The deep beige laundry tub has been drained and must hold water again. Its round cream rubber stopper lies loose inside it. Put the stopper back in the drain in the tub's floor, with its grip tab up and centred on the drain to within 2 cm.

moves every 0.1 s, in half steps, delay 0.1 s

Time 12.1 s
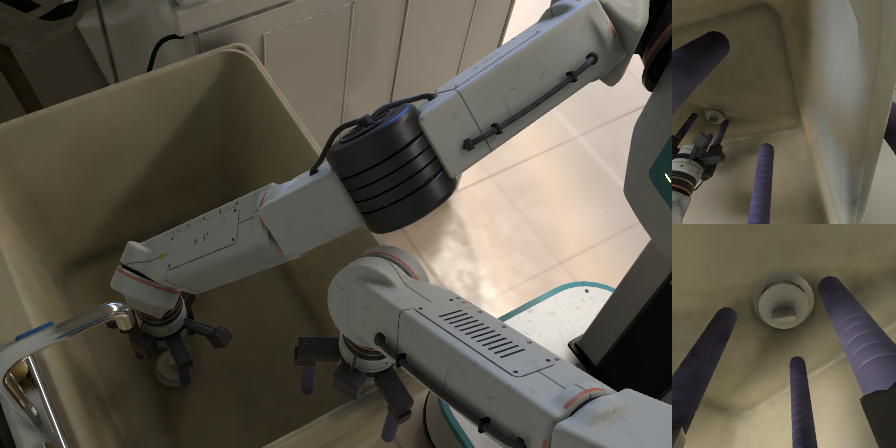C556 R455787382500600500550500413080e527655377 L523736349500600500549500413116e580625284

R526404502e522418478
R532406505
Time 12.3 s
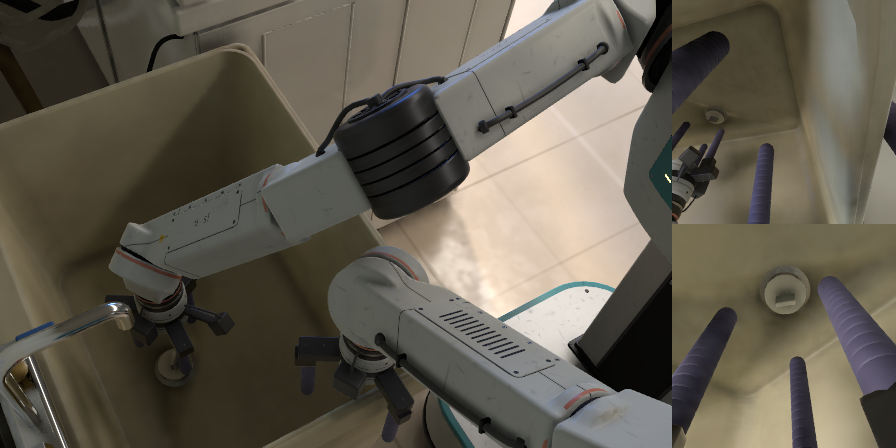C556 R457777383499600500550500413080e528645375 L523736349500600500549500413116e580625285

R536408505
R536414505e522420498
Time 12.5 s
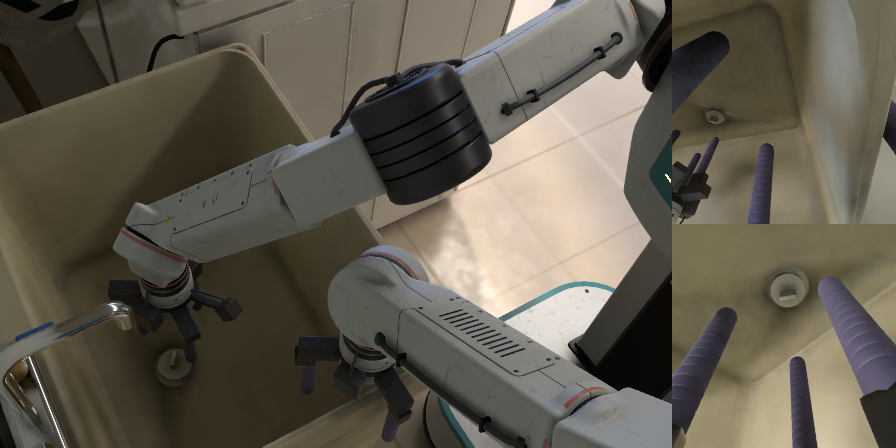C556 R460767383499600500550500413080e531635372 L523736349500600500549500413116e580625285

R534422505e517420509
R526438504e511440513
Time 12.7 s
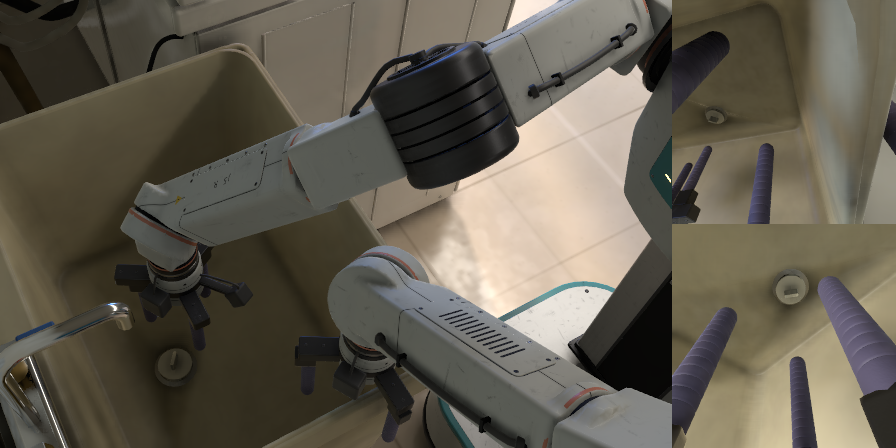C556 R464757384499600500550500413080e535625371 L523736349500600500549500413116e580625285

R520458502e505464510
R510476501e501482508
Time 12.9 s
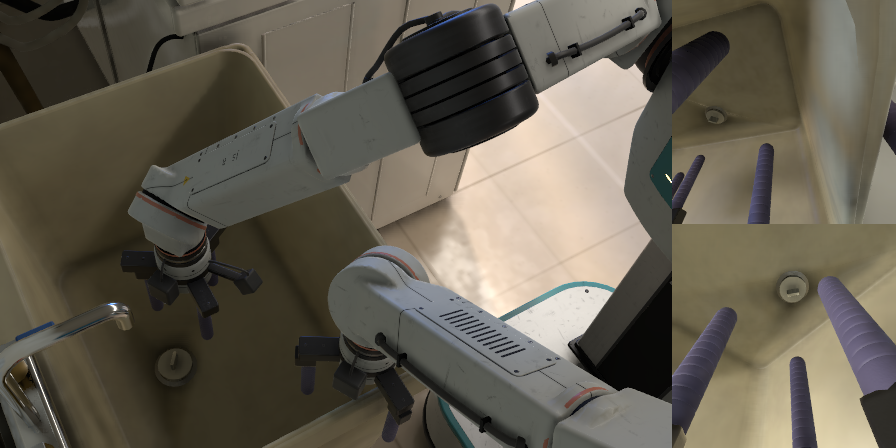C556 R466750384499600500550500413080e537617372 L523736349500600500549500413116e580625285

hold
hold
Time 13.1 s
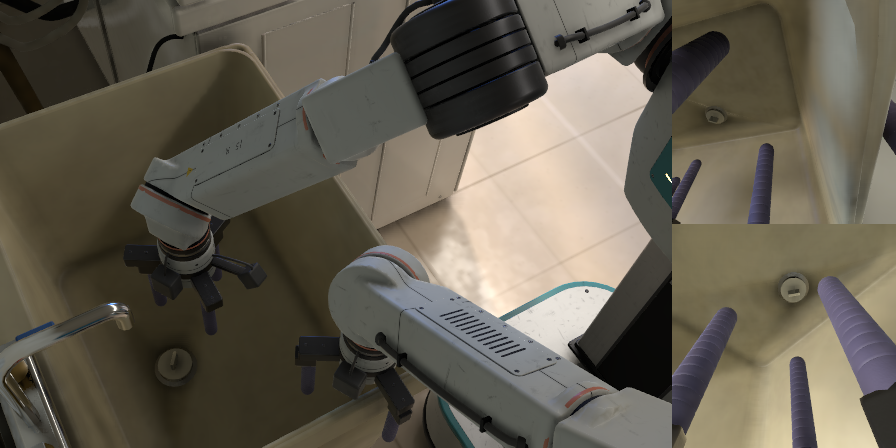C556 R467748384500600500550500413080e537614373 L523736349500600500549500413116e580625285

hold
hold
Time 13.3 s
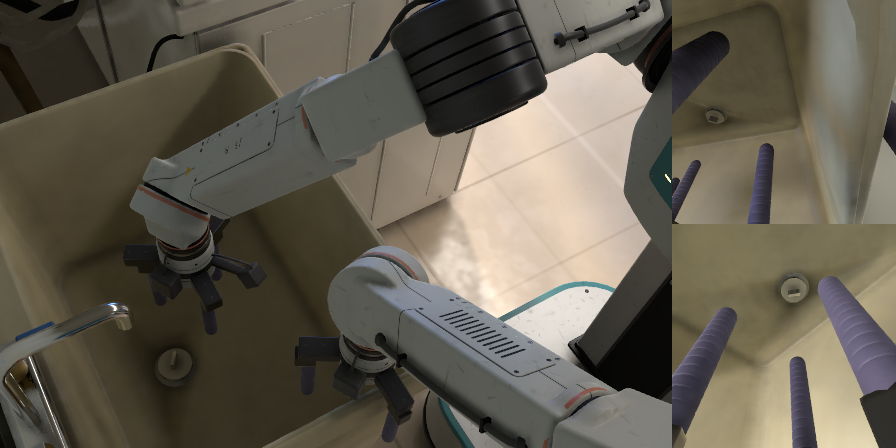C556 R467748384500600500550500413080e537614374 L523736349500600500549500413116e580625285

hold
hold
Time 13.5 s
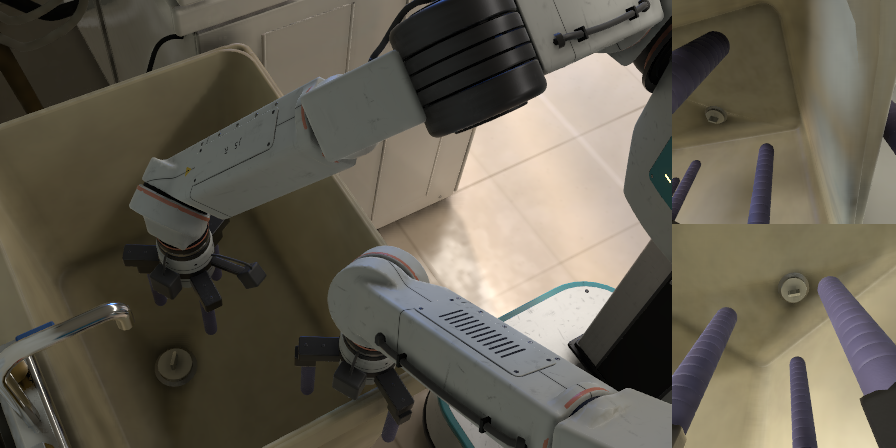C556 R467748384500600500550500413080e537614374 L523736349500600500549500413116e580625285

hold
hold
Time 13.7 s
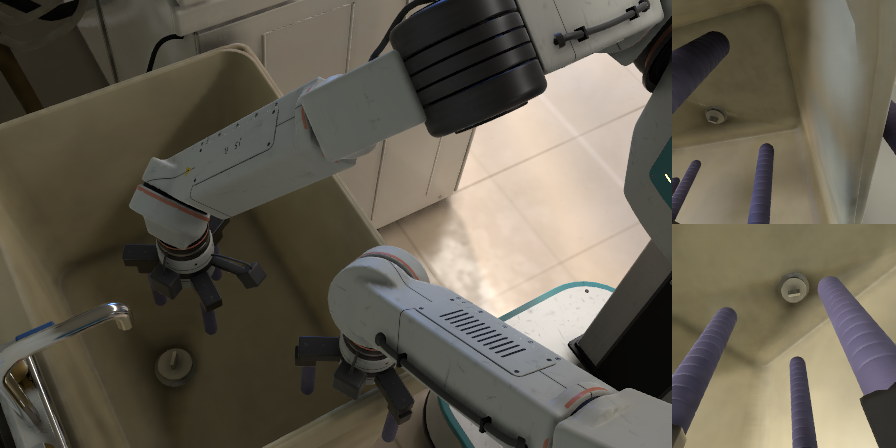C556 R467748384500600500550500413080e537614374 L523736349500600500549500413116e580625285

hold
hold
